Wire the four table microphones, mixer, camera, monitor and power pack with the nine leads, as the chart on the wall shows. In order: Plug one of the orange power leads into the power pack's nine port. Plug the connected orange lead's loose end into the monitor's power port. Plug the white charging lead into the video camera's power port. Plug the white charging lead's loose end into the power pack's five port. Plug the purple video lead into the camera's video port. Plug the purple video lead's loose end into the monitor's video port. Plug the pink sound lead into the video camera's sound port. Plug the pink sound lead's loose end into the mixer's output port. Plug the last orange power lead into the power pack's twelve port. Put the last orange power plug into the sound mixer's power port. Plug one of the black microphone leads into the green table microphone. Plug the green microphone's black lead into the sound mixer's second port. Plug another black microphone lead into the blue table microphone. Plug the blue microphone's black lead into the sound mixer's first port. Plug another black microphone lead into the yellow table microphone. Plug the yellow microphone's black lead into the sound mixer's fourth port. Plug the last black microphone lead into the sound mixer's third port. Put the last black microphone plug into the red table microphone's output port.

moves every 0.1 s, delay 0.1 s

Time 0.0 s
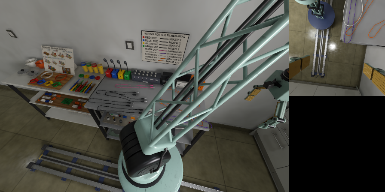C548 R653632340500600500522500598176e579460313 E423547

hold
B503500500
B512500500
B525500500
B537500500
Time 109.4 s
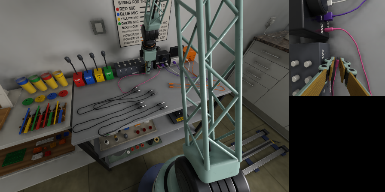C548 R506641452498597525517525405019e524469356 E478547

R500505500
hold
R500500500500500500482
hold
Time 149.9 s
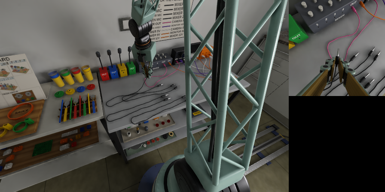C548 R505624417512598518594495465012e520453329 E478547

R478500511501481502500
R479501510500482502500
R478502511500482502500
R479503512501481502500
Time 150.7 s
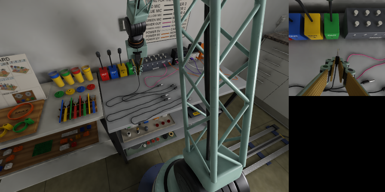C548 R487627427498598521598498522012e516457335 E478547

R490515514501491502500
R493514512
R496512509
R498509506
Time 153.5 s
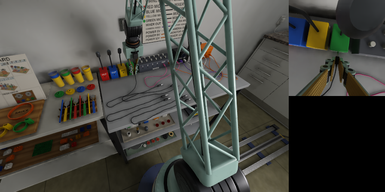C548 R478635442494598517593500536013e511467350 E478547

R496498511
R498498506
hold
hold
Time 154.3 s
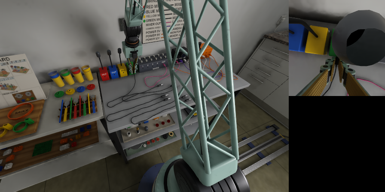C548 R477635445493598518593500536012e511468352 E478547

hold
R499498504
R499498502
R500498501
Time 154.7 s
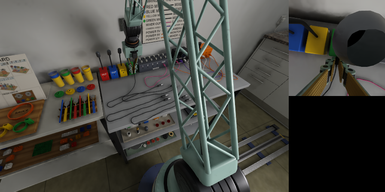C548 R477635445494598519594499535012e511468352 E478547

R501498500
R501498499
hold
hold
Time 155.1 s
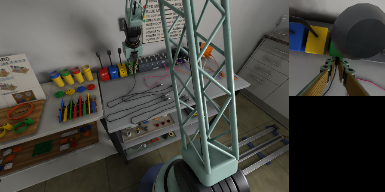C548 R477635445493598520593500536012e511468351 E478547

R501498499500500500513
hold
hold
hold
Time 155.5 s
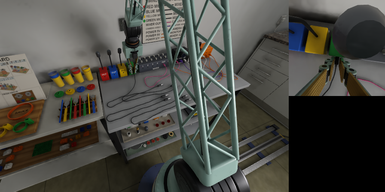C548 R477635445493598520593499536024e511468351 E478547

hold
hold
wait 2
R501491497
R503482492
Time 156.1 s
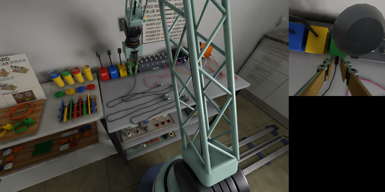C548 R477635445493598520593499536025e511467351 E478547

R507476482
R510479475500502500500
R514486474499509500500
R516494479498515499500
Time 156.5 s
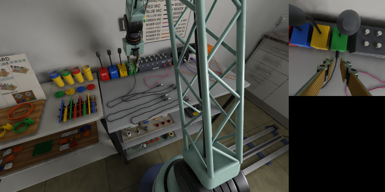C548 R480626438493597521594499534025e515461341 E478547

R519500484497518499500
R521499486496519499500
R523500489496519499500
R524500490497518499500
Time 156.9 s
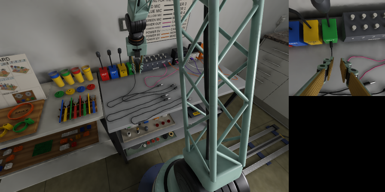C548 R488624430498598520600500509025e517457336 E478547

R525499490497518499500
R525500491497519500500
R524501492497519500500
R524501492498518499500
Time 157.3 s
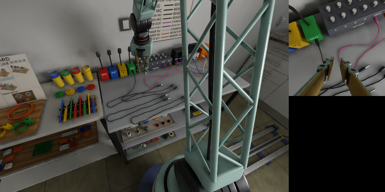C548 R499624426502599516598501481025e521455334 E478547

R524500492498518499500
R525500492498518500500
R525500493497518500500
R524500492497518500500
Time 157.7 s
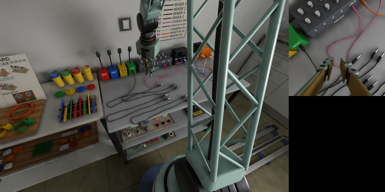C548 R510624422505599512589501454025e525454333 E478547

R524500492498519500500
R525500492498519500500
R525500492498518501500
R524500492498518501500
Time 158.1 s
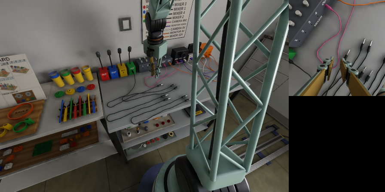C548 R521624419506600507572500431025e530454333 E478547

R523500493499517501500
R519501495499514500500
R512500497499508499500
R503500499
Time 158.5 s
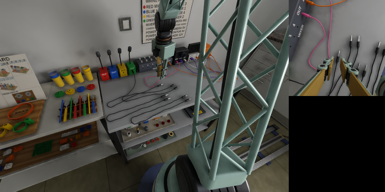C548 R531624415505600504552501415025e535453333 E478547

hold
hold
R498507499500500500500
R496515498
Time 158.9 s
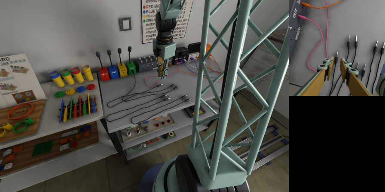C548 R531624415506600504551500414025e536453333 E478547

R495522497
R494525496
R495526497500499500500
R496524498
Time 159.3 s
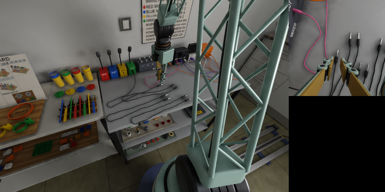C548 R529633414506600503551500414025e534456339 E478547

R498519498
R499516499
R500511500
R500508500
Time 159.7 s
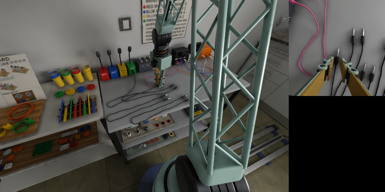C548 R528642413506600503551499414025e532460345 E478547

R500504500
hold
hold
R500502500500500500490
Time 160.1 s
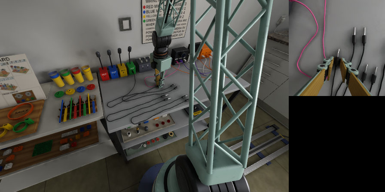C548 R528644413506600503551500414025e532461346 E478547

R500502500500500500490
R500502500500500500490
R500501500500500500484
hold
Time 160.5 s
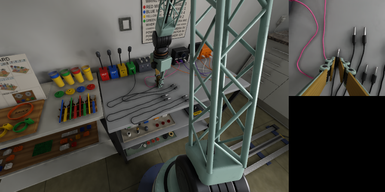C548 R528644413506600503551500414014e532461347 E478547

hold
hold
hold
R500491500
R500482500500499500500
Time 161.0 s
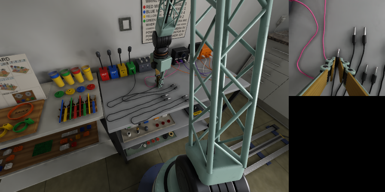C548 R528644413506600503551500414012e532461347 E478547

R500477500500494500500
R499478502500488500500
R498479503499484499500
R497481506500482499500
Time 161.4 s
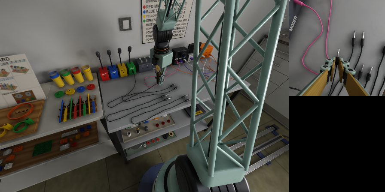C548 R528635414505600504559500420012e533457339 E478547

R496483508500481500500
R496484511500482500500
R495488514499482500500
R493491515499482500500
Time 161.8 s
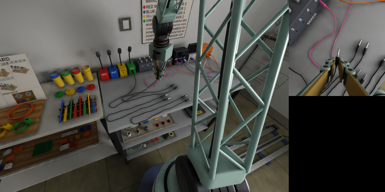C548 R526627417505600506580500439012e533454335 E478547

R492494517500482500500
R492496518501481500500
R493498518501481500500
R492499518501482501500
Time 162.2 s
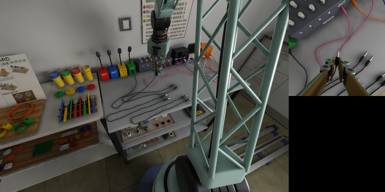C548 R523624424503600506594499465012e533456337 E478547

R492501518500482501500
R492503519500482500500
R492504518501482500500
R492504518501482501500
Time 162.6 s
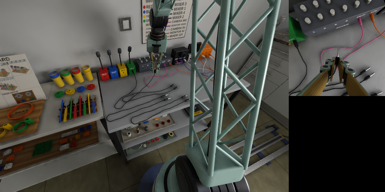C548 R520625432502600505600499492012e531459343 E478547

R493506518501481501500
R493509517501481500500
R493510516501483500500
R494511515501485500500
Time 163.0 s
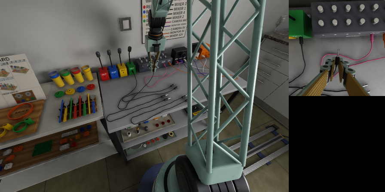C548 R516627440500600505598499521012e530463349 E478547

R495514515501491501500
R495514512501497501500
R496513510
R497508507
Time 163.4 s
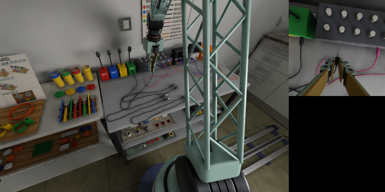C548 R514633446498600505593500536012e529468356 E478547

R499504503
hold
hold
hold
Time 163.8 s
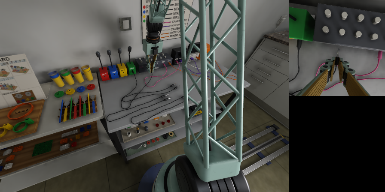C548 R513635448498600506593499535012e528470359 E478547

R499500504
R497500507
R497501508
R497500507
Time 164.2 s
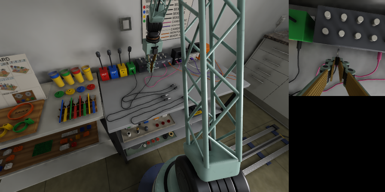C548 R513635450498600506594500535012e528471359 E478547

R497500508
R497500509501500500500
R497500510
R496500510
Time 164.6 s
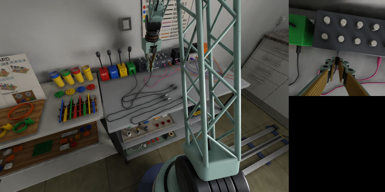C548 R511635453498600506593499535012e527472361 E478547

R496500511
R496500510
R496500513
R495500514
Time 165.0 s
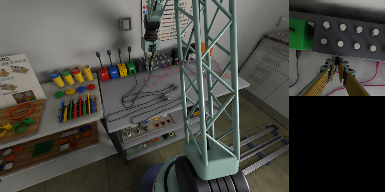C548 R510635457499600505593499536012e526474364 E478547

R497500509
hold
hold
R499500505
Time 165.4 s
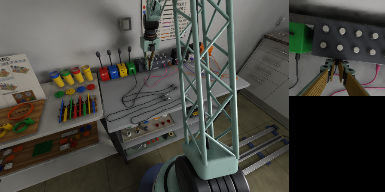C548 R509635459499600505593499536012e526475365 E478547

R499500503
R500500501
R500500500
hold
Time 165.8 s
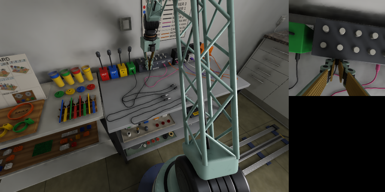C548 R509635458499600506593499535012e526475364 E478547

R501500499
hold
hold
R500500499500500500513
